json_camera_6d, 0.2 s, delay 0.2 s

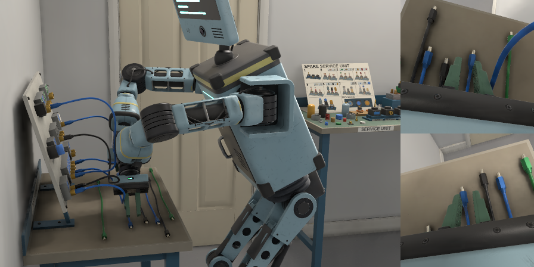R -313 136 2146, -16 53 84, 98 -4 21, 21. L -209 247 1696, 15 85 -50, -98 5 -21, 21. Base. Camera 674, 1 -97 -23
{"right": {"position": [-0.313, 0.136, 2.146], "rotation": [-0.142, -0.850, 0.507, 0.977, -0.038, 0.210], "gripper": 0.021}, "left": {"position": [-0.209, 0.247, 1.696], "rotation": [0.155, -0.521, -0.839, -0.977, 0.046, -0.209], "gripper": 0.021}, "base": [0.000, 0.000, 0.000]}

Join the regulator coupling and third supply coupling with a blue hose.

{"right": {"position": [-0.322, 0.136, 2.141], "rotation": [-0.137, -0.851, 0.507, 0.977, -0.033, 0.209], "gripper": 0.021}, "left": {"position": [-0.222, 0.244, 1.690], "rotation": [0.160, -0.520, -0.839, -0.976, 0.042, -0.212], "gripper": 0.021}, "base": [0.000, 0.000, 0.000]}
